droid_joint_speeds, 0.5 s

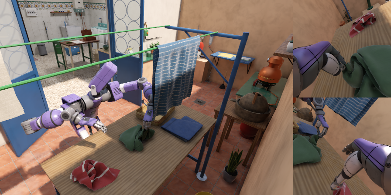R joints 131 89 -66 131 -83 50 -167, 469 -221 223, 35 24 -91, 74 52 42, 96, tips 15 -12 123, 21 106 124, 4 106 125, -13 107 122. L joints -27 140 68 82 132 -52 -33, 612 102 148, 3 -7 -100, -44 89 -8, 0, tips 15 -47 121, 21 -57 125, 5 -57 124, -12 -53 122. Torso joints 260. Base. Camera 1265 -678 995, -56 66 -50, 75 66 4

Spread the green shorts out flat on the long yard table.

[0.00, 0.00, 0.00, 0.00, 0.00, 0.00, 0.00, 0.00, 0.000, 0.000, 0.000, 0.000, 0.000, 0.000, 0.000, 0.000, 0.000, 0.000, 0.000, 0.000, 0.02, -0.01, -0.02, 0.04, -0.03, 0.04, 0.04, 1.00, 0.000, 0.000, 0.000, 0.000, 0.000, 0.000, 0.000, 0.000, 0.000, 0.000, 0.000, 0.000, 0.000, 0.000, 0.000, 0.000]
